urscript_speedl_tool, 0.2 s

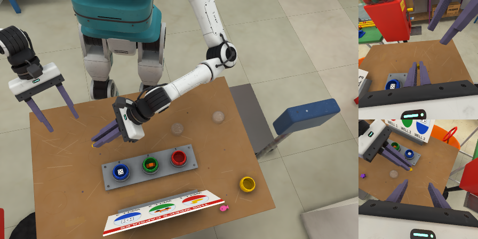R -287 784 341, 31 84 -45, -81 0 -58, 71. L -189 844 298, -73 62 -28, -36 0 93, 10. Base. Camera 925, 8 91 41, 100 -9 0

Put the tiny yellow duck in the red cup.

speedl(in_tool([0.000, 0.000, 0.000, 0.00, 0.00, 0.00]), a=5) # right
rq_move(114) # right
speedl(in_tool([-0.006, -0.038, -0.058, 0.55, -0.07, -0.43]), a=5) # left
rq_move(239) # left
set_base([0.000, 0.000, 0.00])
